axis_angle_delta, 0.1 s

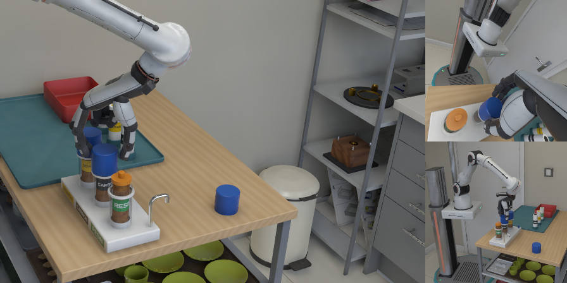R 481 -252 175, -1 -2 -100, -54 84 -1, 67, tips 21 23 177, 34 110 178, 9 111 178, -14 57 94, -30 55 84. Base. Camera -385 -1318 915, 67 58 -46, 68 -73 8

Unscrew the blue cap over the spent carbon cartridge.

position: -0.1 -0.1 0.1; rotation: 0.07 -0.09 -0.99 9.6; gripper: 6.6; thumb: 0.0 0.0 0.0; index: 0.0 0.1 0.0; middle: 0.0 0.0 0.0; ring: 0.0 0.0 0.0; little: 0.0 0.0 0.0
base: 0.0 0.0 0.0
